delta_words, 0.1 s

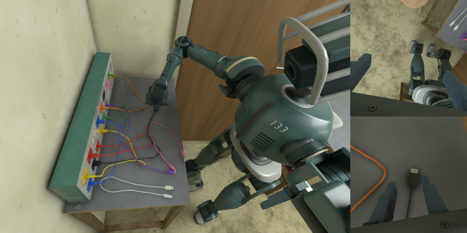R 2 677 635, -3 88 48, 100 1 4, 38. L 230 296 15, 0 100 0, -34 0 94, 110. Base. Camera 740, 12 76 63, 99 -15 0

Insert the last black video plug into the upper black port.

R right 5 down 15 cw 1 L right 0 B500500500
